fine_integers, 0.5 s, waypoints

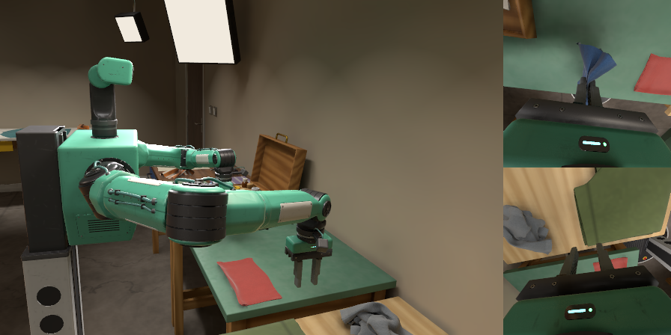R 554 -421 140, 0 1 -100, -100 -4 0, 36. L 467 168 133, 0 0 -100, 3 -100 0, 5. Base. Camera 150 -1209 648, 29 93 -24, 96 -29 3
55431,-42098,14033,-22601,21799,101,3638,46682,16783,13292,-31388,-449,34,495,0,0,0

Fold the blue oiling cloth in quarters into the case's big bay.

55439,-42106,14020,-22604,21801,94,3638,49747,21071,16518,-31243,-3447,99,182,7,4,-2
